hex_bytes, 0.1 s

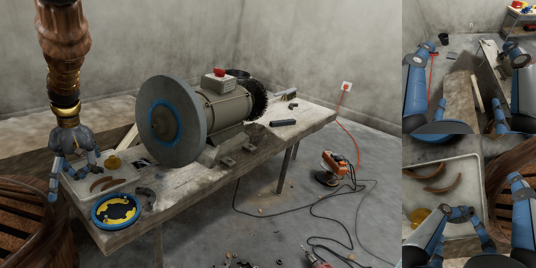R -356 557 694, 0 100 0, -98 0 21, 10, tips 0 -15 179, 118 0 176, 0 15 179, -118 0 176. L -653 -147 1238, 75 50 44, 66 -66 -37, 195, tips 0 110 179, 110 0 179, 0 -110 179, -110 0 179. Base. Camera 579, 4 48 88, 100 -8 0

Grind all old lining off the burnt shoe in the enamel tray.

7FC8007EB800800800FFF8008008007EC800808800800800800800800800800800800800800000800800800800800800800800800800800800800800800
